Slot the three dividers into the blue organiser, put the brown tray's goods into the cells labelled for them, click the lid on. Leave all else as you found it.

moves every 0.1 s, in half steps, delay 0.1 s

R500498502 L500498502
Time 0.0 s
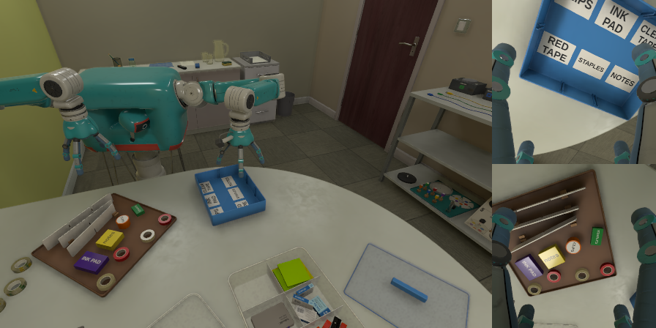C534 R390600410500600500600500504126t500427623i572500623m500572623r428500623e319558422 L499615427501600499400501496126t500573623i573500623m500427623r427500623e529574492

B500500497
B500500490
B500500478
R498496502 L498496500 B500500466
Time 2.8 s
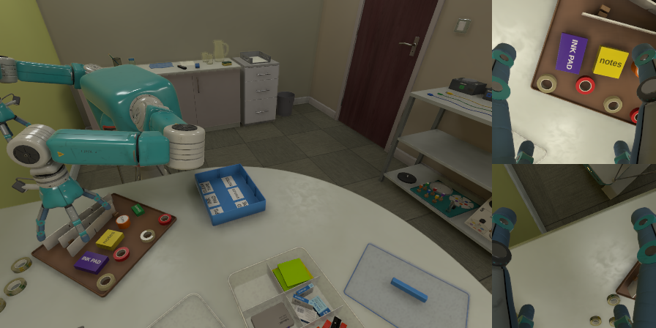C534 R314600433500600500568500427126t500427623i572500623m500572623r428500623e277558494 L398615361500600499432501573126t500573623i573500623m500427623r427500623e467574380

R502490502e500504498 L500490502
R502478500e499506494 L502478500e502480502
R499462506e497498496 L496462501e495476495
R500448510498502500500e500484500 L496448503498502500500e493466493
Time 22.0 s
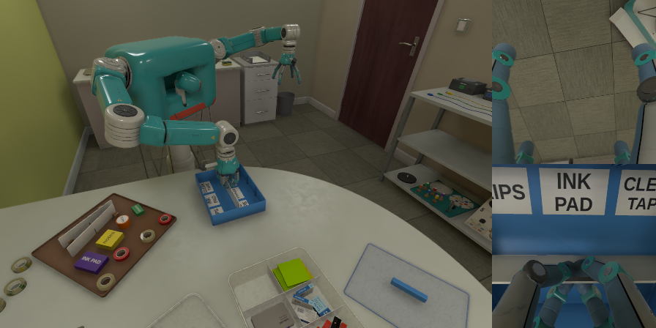C534 R488646433501600502538498593000t500494621i507500622m500507622r493500622e422573406 L556590579501600500443501418126t500573623i573500623m500427623r427500623e522551641

R498524500
R498522500
R498520500
R496518501
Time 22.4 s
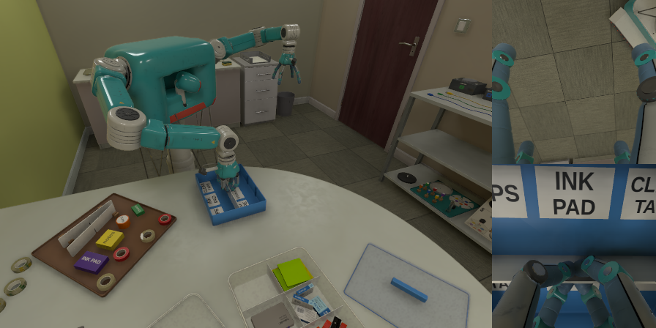C534 R488650433501600502538498593000t500494621i507500622m500507622r493500622e423575407 L556590579501600500443501418126t500573623i573500623m500427623r427500623e522551641

Rt500527476i463500460
R496518501
hold
hold
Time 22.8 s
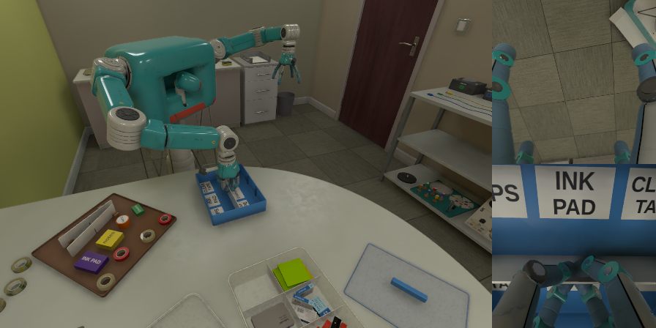C534 R488650433502600502538498593000t500494621i507500622m500507622r493500622e423575407 L556590579501600500443501418126t500573623i573500623m500427623r427500623e522551641

R496516501t500522483i468500472m500469472r531500472
R496512501t500508496i487500493m500487493r513500493
R496510501t500499500i501500500m500501500r499500500
R496506501t500498500i502500500m500502500r498500500
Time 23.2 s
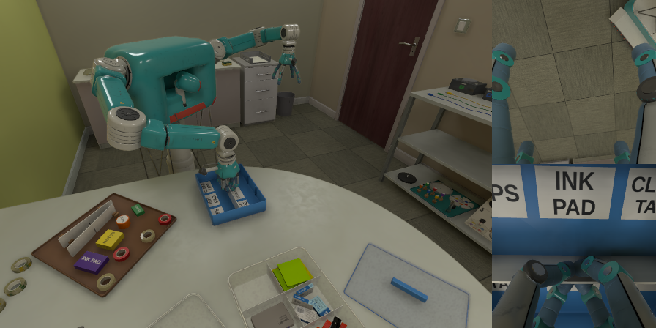C534 R488650433501600502538498593002t500493622i507500623m500508622r492500623e423575407 L556590579501600500443501418126t500573623i573500623m500427623r427500623e522551641

R498504500t500497500i503500500m500503500r497500500
R498502500t500496500i504500500m500504500r496500500
R498496500t500490500i510500500m500510500r490500500
R498488502t500489500i511500500m500511500r489500500
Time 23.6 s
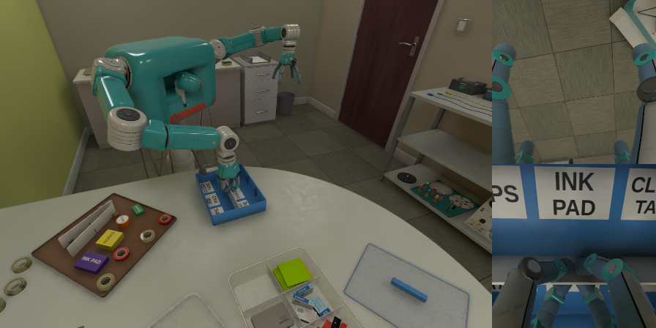C534 R488650433501600502538498592011t500488622i512500622m500512622r488500622e423575407 L556590578501600500443501418126t500573623i573500623m500427623r427500623e522551641

R498466500t500492501i507500501m500508501r493500501
R493446497500502500500t500497501m500503501r497500501
R474426488500508500500t500500501e471452477
R445420477500514500500
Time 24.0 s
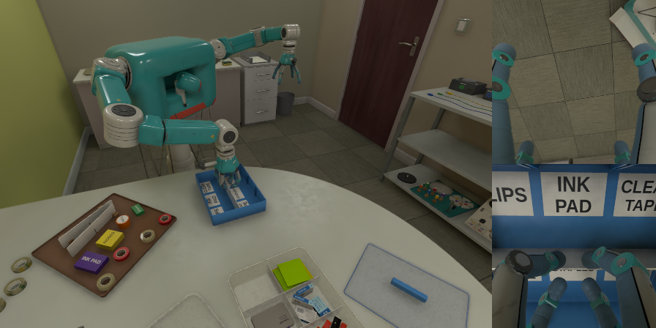C534 R487642432501600502539498592026t500480623i519500623m500520623r481500623e422572405 L557590578501600500443501418126t500573623i573500623m500427623r427500623e522551641

R414436465500520502500
R390460455500522502500
R379480449500522502500
R377492447500522500500
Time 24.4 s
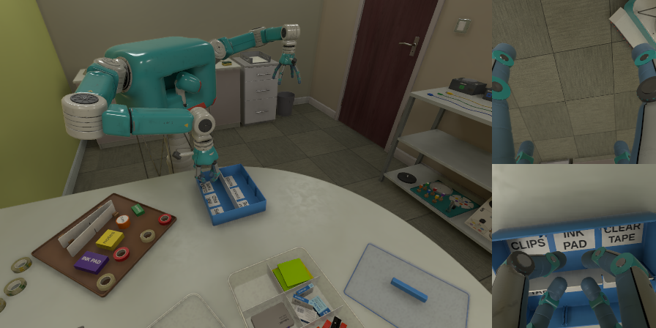C534 R464631423500600502554498584025t500481623i519500623m500519623r481500623e398561396 L556590578501600500443501418126t500573623i573500623m500427623r427500623e522551641

R377498447500522500500
R377498447500522502500
R377496449500522502500
R377496449498520502500
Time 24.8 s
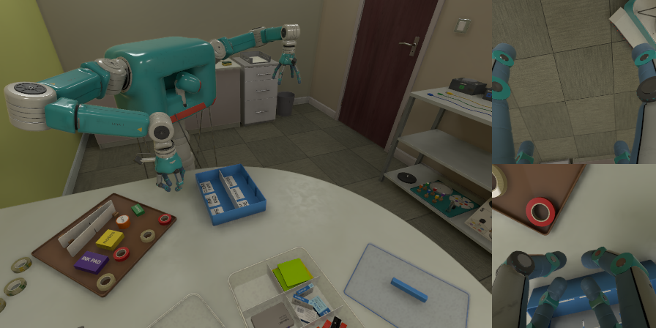C534 R437630411500600502567499574025t500481623i519500623m500519623r481500623e370553397 L556590578501600500443501418126t500573623i573500623m500427623r427500623e522551641

R375498447498520502500
R377498447500522500500
R377498447500522500500
R377500447498522500500
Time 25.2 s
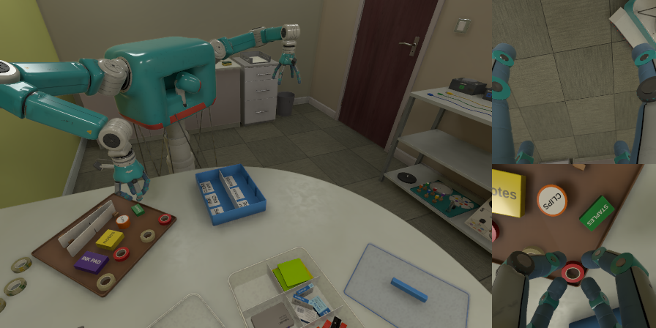C534 R414630401500600501577499564025t500481623i519500623m500519623r481500623e353544404 L556590578501600500443501418126t500573623i573500623m500427623r427500623e522551641

R381504448498520502500
R388506453500518502500
R414506463500516500500
R443504476498510500500
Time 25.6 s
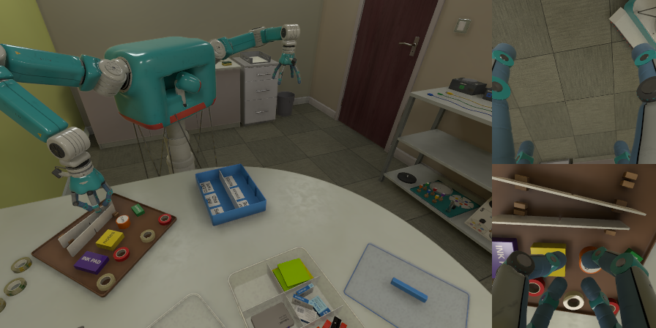C534 R388632390500600501586500551025t500481623i519500623m500519623r481500623e340532417 L556590578501600500443501418126t500573623i573500623m500427623r427500623e522551641

R471502487
R491500496500502500500
hold
hold
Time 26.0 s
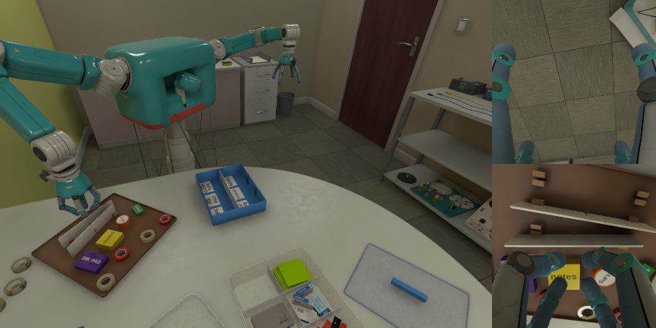C534 R384633388500600500587500549025t500481623i519500623m500519623r481500623e339531418 L556590578501600500443501418126t500573623i573500623m500427623r427500623e522551641

hold
hold
R500498502
R502498502
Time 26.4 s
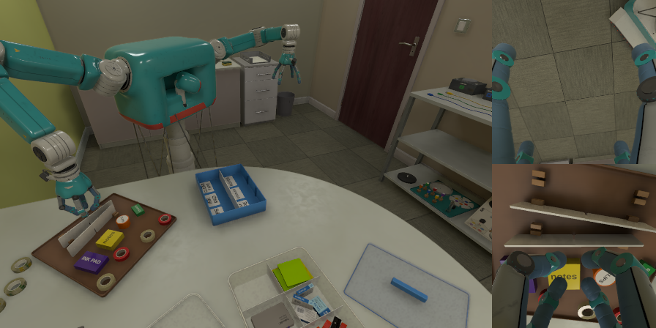C534 R384633388500600500587500549025t500481623i519500623m500519623r481500623e339531418 L556590578501600500443501418126t500573623i573500623m500427623r427500623e522551641

hold
hold
hold
R498518500
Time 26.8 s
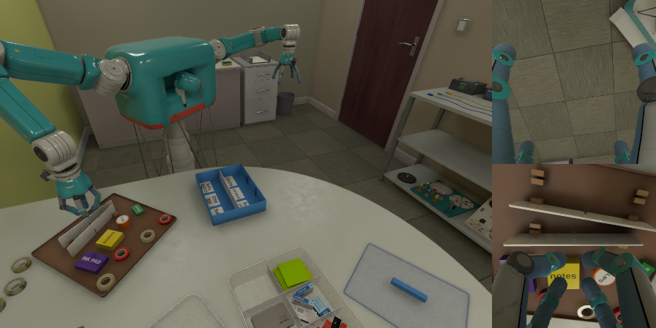C534 R385633388500600500587500549025t500481623i519500623m500519623r481500623e339531418 L556590579501600500443501418126t500573623i573500623m500427623r427500623e522551641

R496540501
R496554501500500502500
R498554500t500504500i495500500m500496500r504500500
R498544500t500505500m500495500r505500500
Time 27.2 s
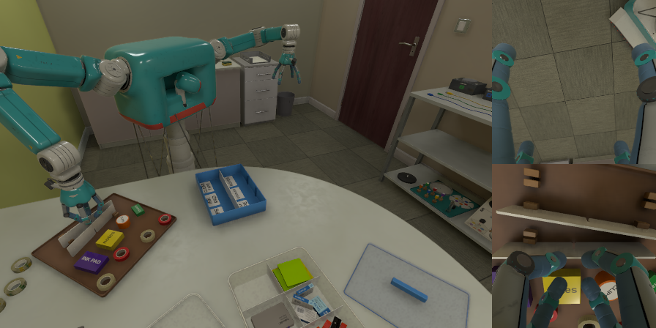C534 R384643388499600500587500549024t500481623i518500623m500519623r481500623e342536413 L556590578501600500443501418126t500573623i573500623m500427623r427500623e522551641

R498532500i494500500r505500500
R498524500t500505500i494500500m500495500r506500500
R498518502t500505500i494500500m500495500r506500500
R500510500t500505500i494500500m500495500r506500500
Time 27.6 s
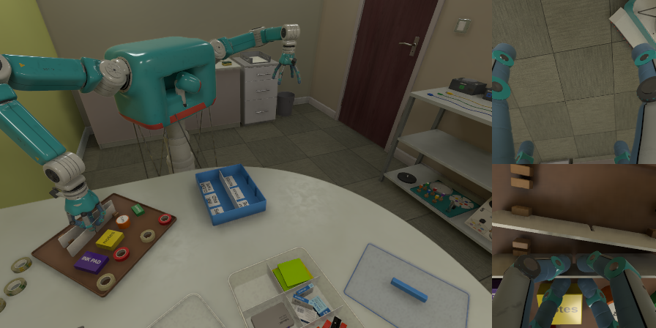C534 R384649388499600500587501549014t500487623i513500624m500514623r487500624e343540411 L556590578501600500443501418126t500573623i573500623m500427623r427500623e522551641

Rt500505500i494500500m500495500r506500500
Rt500505500i494500499m500495500r506500499
Rt500499500i499500499m500494500r501500499
Rt500512493i481500488m500482489r519500488 L498498500
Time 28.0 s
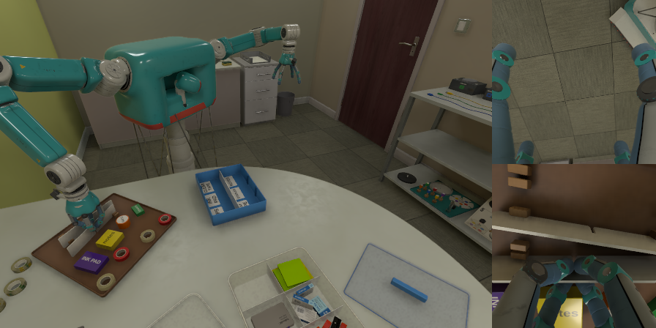C534 R384650388499600500587501549005t500491624i509500625m500510624r491500624e344541410 L556590579501600500443501418126t500573623i573500623m500427623r427500623e522551641

R498496502t500523482i466500470m500468472r533500471
R498492500t500530473i459500455m500461457r540500457
R500482500t500528475i460500457m500463459r539500459
R500472500
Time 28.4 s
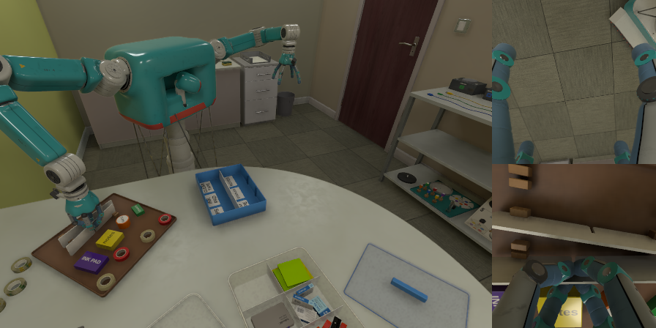C534 R384648388499600500587500549000t500494621i507500623m500507623r493500622e343540411 L556590578501600500443501418126t500573623i573500623m500427623r427500623e522551641

R498456500t500526478
R502442502500502500500r538500460
R523436514500508500500
R550438528500516500500
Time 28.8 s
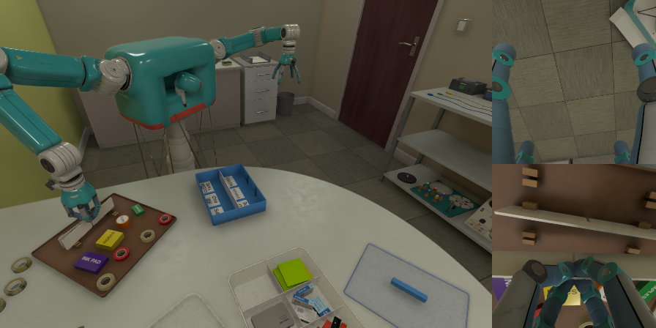C534 R386637389499600500588500547000t500494621i507500623m500507623r493500622e341534415 L556590579501600500443501418126t500573623i573500623m500427623r427500623e522551641

R581454542500524500500
R606470556500528500500
R617486564500530500500
R619496564500532500500e567554443
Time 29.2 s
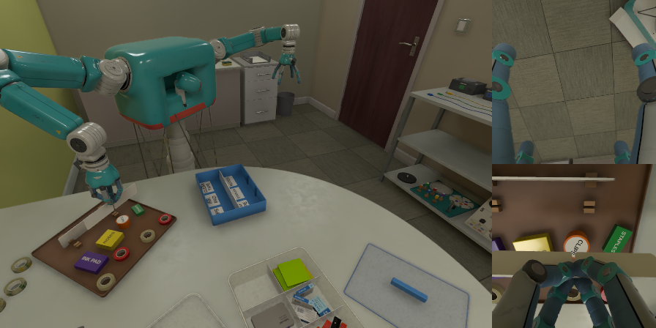C534 R403631399499600500595501532000t500494621i507500623m500507623r493500622e343536412 L556590579501600500443501418126t500573623i573500623m500427623r427500623e522551641

R619498564500532500500
R619496564500530500500
R618500566500532498500
R617498564500532498500
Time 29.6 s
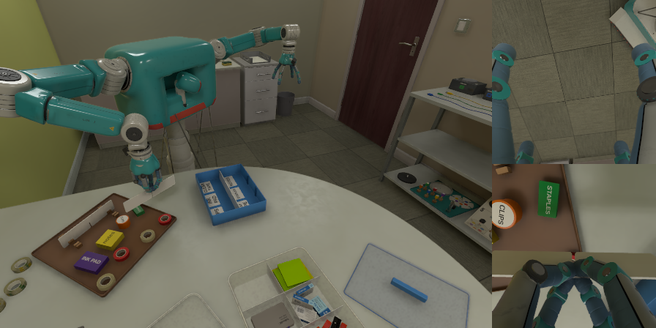C534 R429631412499600500600501510000t500494621i507500623m500507623r493500622e361548400 L556590578501600500443501418126t500573623i573500623m500427623r427500623e522551641

R617498564500532500500m500463458e633546480
R620498566502532500500
R618500566500530498500
R618502566500530498500
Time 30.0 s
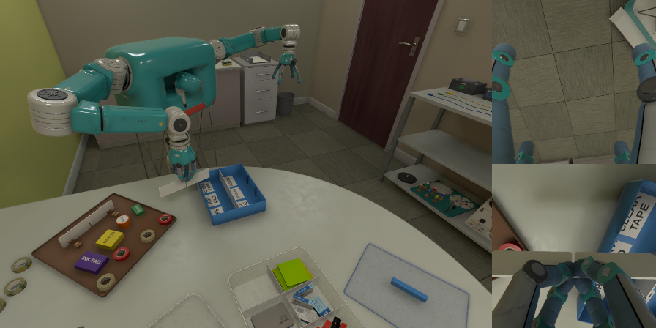C534 R458631428499600500599501483000t500494621i507500623m500507623r493500622e396561396 L556590578501600500443501418126t500573623i573500623m500427623r427500623e522551641

R613506563500530500500
R604510559500528500500
R579512547500522498500
R552510531500514498500
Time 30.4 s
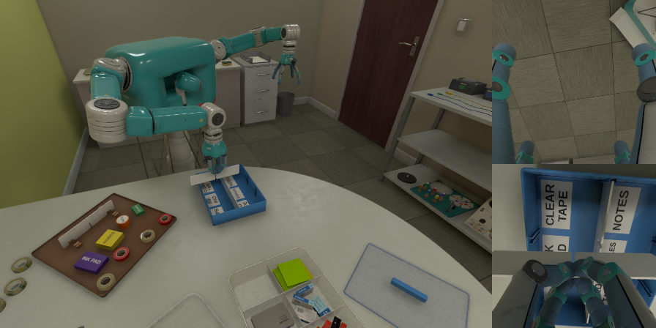C534 R480633440499600500593501464000t500494621i507500623m500507623r493500622e419568403 L556590579501600500443501418126t500573623i573500623m500427623r427500623e522551641

R525504514
R507500505500502498500
hold
Rt500525479m500463457
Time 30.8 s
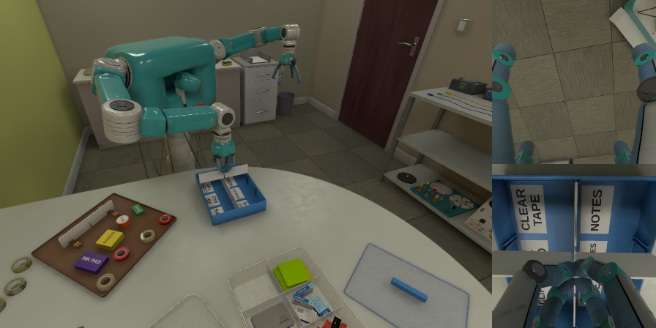C534 R484634442500600500592500461000t500494621i507500623m500507623r493500622e423569405 L556590578501600500443501418126t500573623i573500623m500427623r427500623e522551641

hold
hold
R498496500
R496496501
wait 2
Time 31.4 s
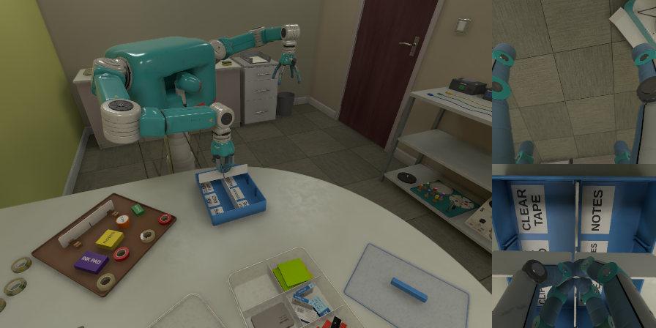C534 R483634442500600500592500461000t500494621i507500623m500507623r493500622e422569405 L556590578501600500443501418126t500573623i573500623m500427623r427500623e522551641

hold
R502504502496498499500
R505512503493496497500
R503516504493498497500
R500518502
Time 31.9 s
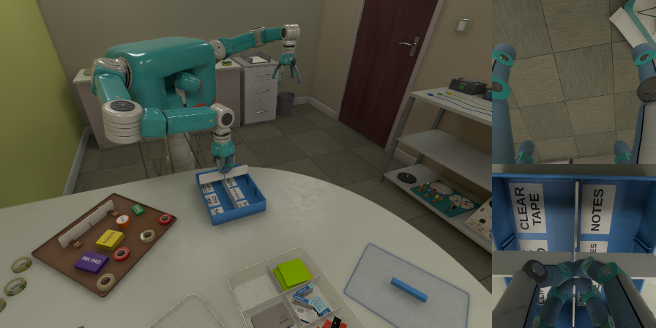C534 R484636442501600498593498463000t500494621i507500623m500507623r493500622e423570405 L556590578501600500443501418126t500573623i573500623m500427623r427500623e522551641

R498520500
R498520500e503506504
R498524500
R498526500t500524480i461500456m501462456r538500461
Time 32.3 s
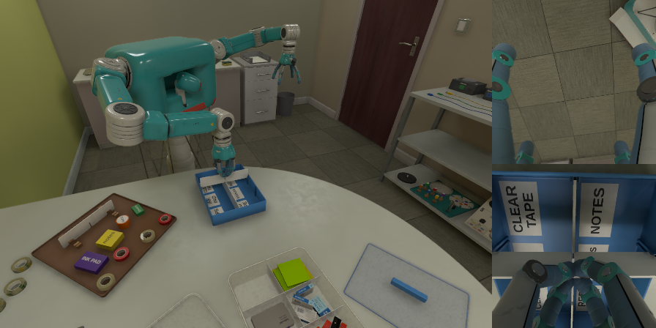C534 R484640442502600496593497463000t500494621i507500623m500507622r493500622e424571406 L556590579501600500443501418126t500573623i573500623m500427623r427500623e522551641

R498528500
R498526500
R498516500
hold
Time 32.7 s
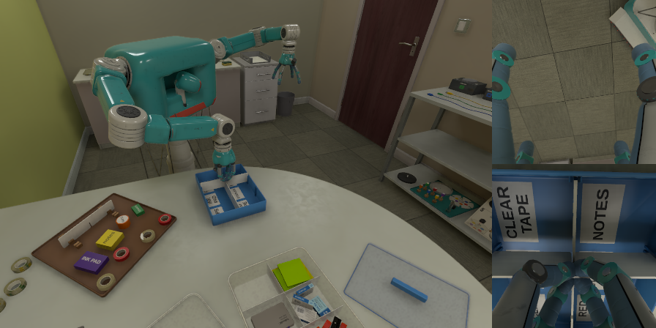C534 R484645442502600496593497463000t500494621i507500623m500507622r493500622e424574407 L556590579501600500443501418126t500573623i573500623m500427623r427500623e522551641

R498504500
hold
Rt500519486i466500469m501468469r531500473
Rt500507496i486500492m500487492r512500493
R498502500t500499500i501500500m500501500r499500500
R498500500t500498500i502500500m500502500r498500500
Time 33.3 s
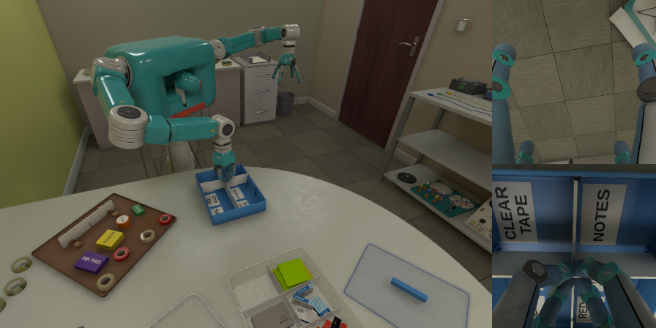C534 R484645442502600496593497463001t500493621i507500623m500507623r493500622e424574407 L556590579501600500443501418126t500573623i573500623m500427623r427500623e522551641

Rt500497500i503500500m500503500r497500500
R498498498t500496500i504500500m500504500r496500500
R498494500502500502500t500486501i514500500m500513500r486500501
R500488500t500484501i516500499m500515499r484500500
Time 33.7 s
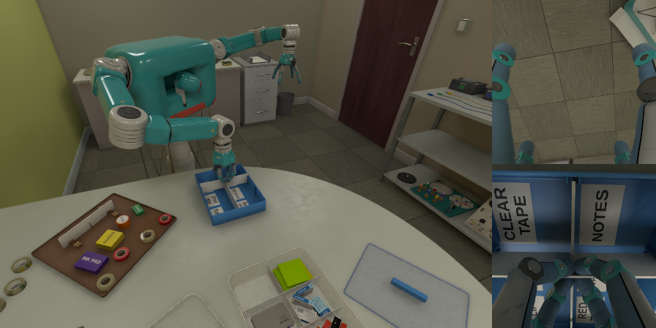C534 R484645442502600496593497463007t500490621i510500623m500510623r490500622e424574407 L556590579501600500443501418126t500573623i573500623m500427623r427500623e522551641

R502480498502500500500t500489501i511500500m500511500r488500501
R504476491504500501500t500497501i504500500m500505500r495500500
R507480484505500503500m500500501r500500501
R505496483
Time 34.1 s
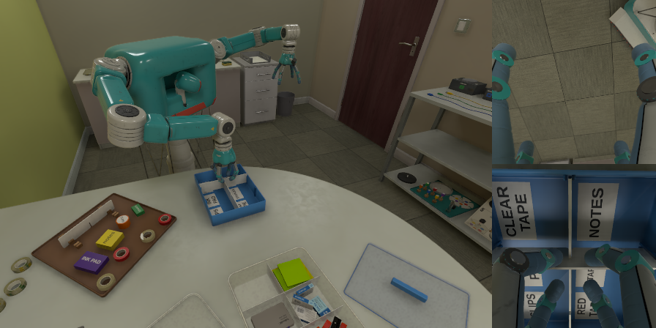C534 R485642441501600498593499463033t500477623i523500623m500523622r477500623e424573406 L556590579501600500443501418126t500573623i573500623m500427623r427500623e522551641

R504512487502500502500t500501500r501500500
R501520494
R500522498
R498524500
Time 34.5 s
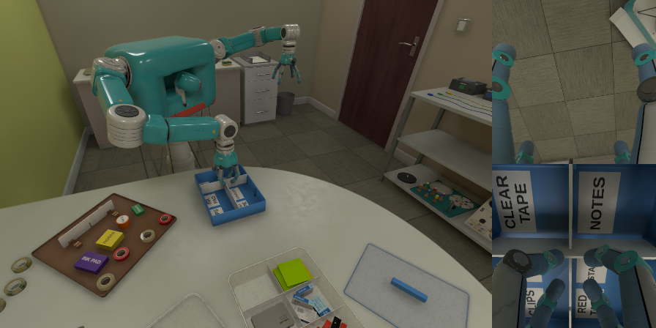C534 R486643439499600501593501463030t500478623i522500623m500522623r478500623e423574407 L556590579501600500443501418126t500573623i573500623m500427623r427500623e522551641

R498522500
R496520501
Ri501500501
Rm500498500r501500500
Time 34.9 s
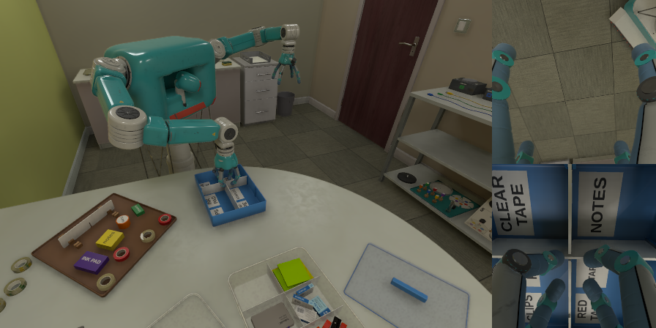C534 R486645439499600501593501463030t500479622i521500622m500522623r478500623e424575407 L556590579501600500443501418126t500573623i573500623m500427623r427500623e522551641

Rt500503499i496500499m500493497r506500498
R498516500t500506498i491500497m500488495r511500495
R498506500t500506498i491500497r511500495
R496488499t500506498i491500496m500490495r511500495
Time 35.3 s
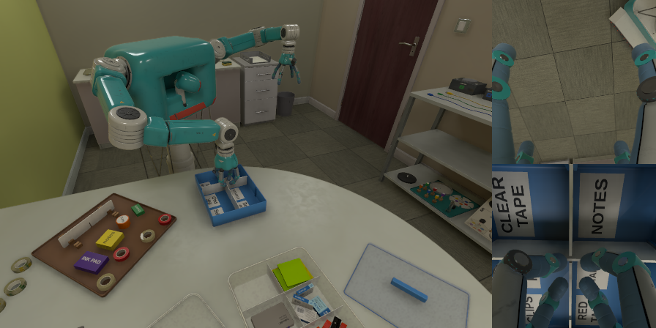C534 R486646439499600501593502463015t500484620i514500620m500512620r487500619e424575407 L556590579501600500443501418126t500573623i573500623m500427623r427500623e522551641

R485460495498496498500t500511495i484500491m500484491r516500491
R467438488500490498500t500513494i482500490m500483490r517500490
R438432472500482498500t500508496i488500494m500488494r511500494e438448462
R413438457500478500500t500490506i512500507m500512506r488500506
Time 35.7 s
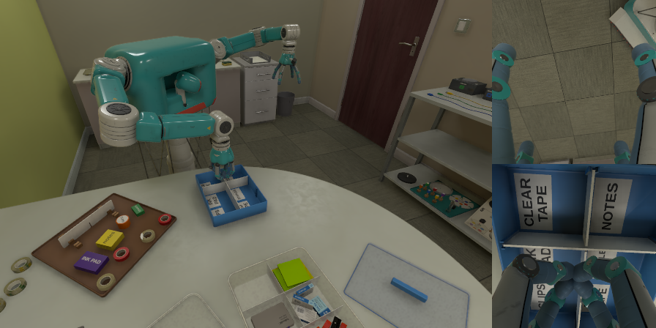C534 R481637436500600500595501467001t500492617i506500616m500506617r493500617e420571404 L556590579501600500443501418126t500573623i573500623m500427623r427500623e522551641

R395460448500478500500t500489506r488500506
R388484443500478500500m500512505
R385496439500478502500
R386498441500478502500i503500501
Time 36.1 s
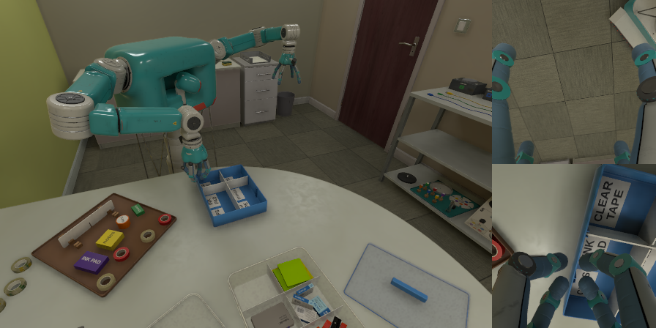C534 R455631423500600500599500486022t500482623i517500623m500518622r482500622e391560395 L556590578501600500443501418126t500573623i573500623m500427623r427500623e522551641

R384498444500478500500
R381498446500480500500
R378496453500480500500
R378498457500478502500
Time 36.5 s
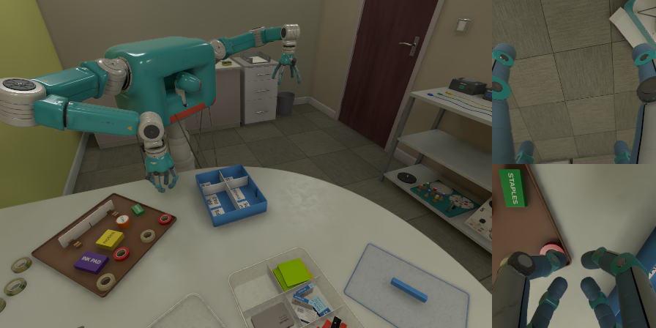C534 R430631412500600500600500502024t500481623i519500623m500519623r482500623e364550399 L556590578501600500443501418126t500573623i573500623m500427623r427500623e522551641

R377498461500478502500
R376498463500478500500
R374498464500478500500
R374500464500478500500
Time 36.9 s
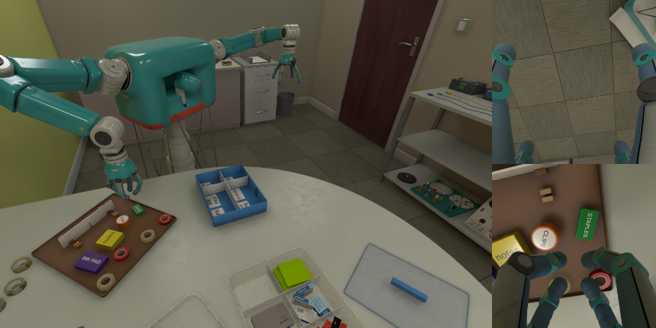C534 R403631403500600500598500518024t500481623i519500623m500519623r481500623e344537411 L556590579501600500443501418126t500573623i573500623m500427623r427500623e522551641

R381504462500478500500
R392506463500480500500
R417508470500484500500e477480531
R444506480498490502500
